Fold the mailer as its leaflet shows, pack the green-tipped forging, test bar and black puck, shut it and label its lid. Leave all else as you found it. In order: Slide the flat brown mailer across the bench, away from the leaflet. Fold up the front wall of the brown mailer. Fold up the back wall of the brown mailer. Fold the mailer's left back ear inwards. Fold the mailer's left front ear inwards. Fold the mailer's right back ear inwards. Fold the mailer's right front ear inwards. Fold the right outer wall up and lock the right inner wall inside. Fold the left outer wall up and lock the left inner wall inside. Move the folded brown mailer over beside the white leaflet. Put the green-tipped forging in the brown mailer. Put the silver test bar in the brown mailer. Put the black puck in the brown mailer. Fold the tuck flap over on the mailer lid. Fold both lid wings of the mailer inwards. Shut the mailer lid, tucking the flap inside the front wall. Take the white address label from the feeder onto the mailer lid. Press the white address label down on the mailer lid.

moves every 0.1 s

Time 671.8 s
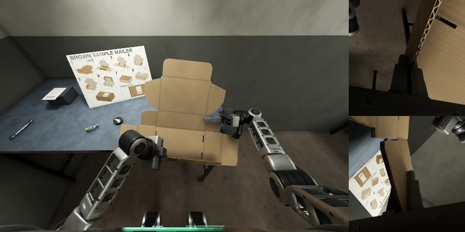C549 R531607337400507498498447415002e578595267 L488628300537592514507482598003e432607236 E500549

R496505506518499495500 L501489499493498497500
R496508505518499495500 L501490499494497497500
R496510504517499496500 L501491500494497498500
R496513503517498496500 L501492502494497498500
R496515502517498496500 L501494503494497497500
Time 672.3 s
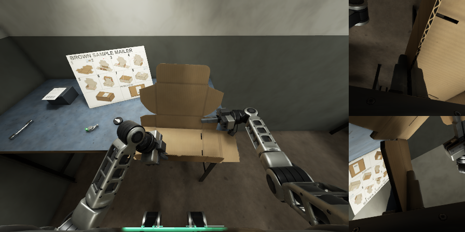C549 R529612340401514499498477403002e576595269 L489624300541591504503494600003e436607240 E500549

R496516501515498497500 L500495503495497498500e502499509
R497515500514498498500 L501496503495497499500e498499510
R497513500512498498500 L501497503496497499500e496498509
R498511500509498499500 L500499503
R499506500505499499500 L500500502499499500500
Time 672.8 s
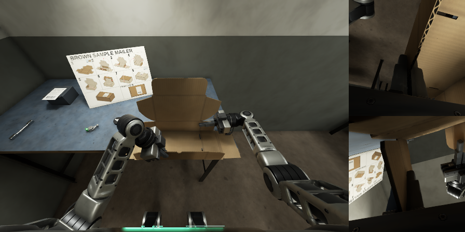C549 R528619340401517498501497400002e574595270 L489621301543590499499502600003e436606245 E500549

R499503500
hold
hold
hold
L498499501501499500517e494500502
L491485502e481496513
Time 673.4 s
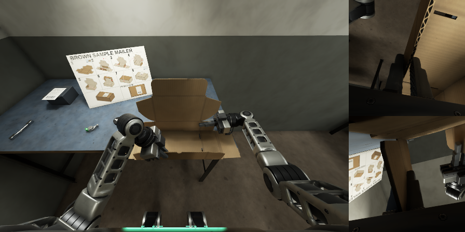C549 R528619340401517499501498400002e574595270 L488620301543590499499502600020e435606246 E500549

L483471503501500500497e468490524
L475471510504504498500e455484525
L468479518508509495492e445479518
L465487523511512493500e443476508
L466494525512512493500e454479499
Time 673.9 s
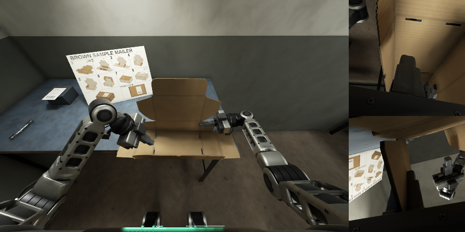C549 R528619340401517499501498400002e574595270 L473609309549587504512488599000e411597256 E500549

L468499526512512493500
L470502527512513493500
L472508528511514493500
L474513530510515493500
L476517531509515493500
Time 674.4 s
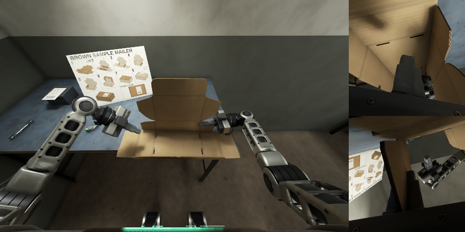C549 R528619340401517499501498400002e574595270 L458612324562578507533466588000e400591255 E500549

L479520531508515493500
L482523533508516493500
L486524534507515492500
R500502500 L501523533503511492500
L517521528499507493500
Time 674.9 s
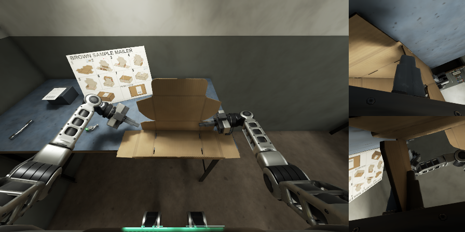C549 R528619340401517499501498400002e574595270 L453624342574567497546452574000e407588270 E500549

L528516518
L529511505501499500500
L517506491507495501500
L504503480513492502500
L499501478516492504500
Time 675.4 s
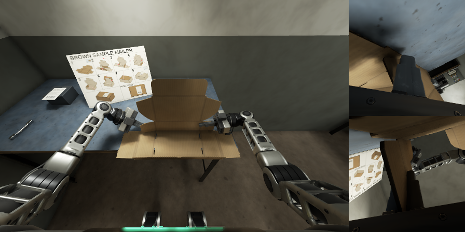C549 R528619340401517499501498400002e574595270 L462628340574567510542443571000e411593266 E500549

L502500481517494506500
L504500484516497508500
L505500486515499509500
L507500488514501511500
L508501490513503512500
